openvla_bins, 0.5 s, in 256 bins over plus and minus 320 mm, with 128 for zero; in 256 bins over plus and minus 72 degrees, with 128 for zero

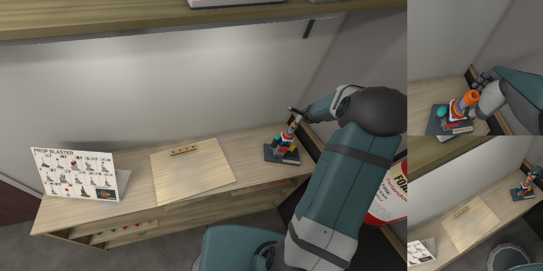R 454 -57 879, -15 52 84, 65 -59 48, 51, tips 14 13 124, 22 79 125, 4 79 125. Base. Head 11 51. Camera 927, 0 -63 -78

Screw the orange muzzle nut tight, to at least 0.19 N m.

128 125 125 128 128 128 139 128 130 128 128 128 128 128 128 128 128 128 128 128 128
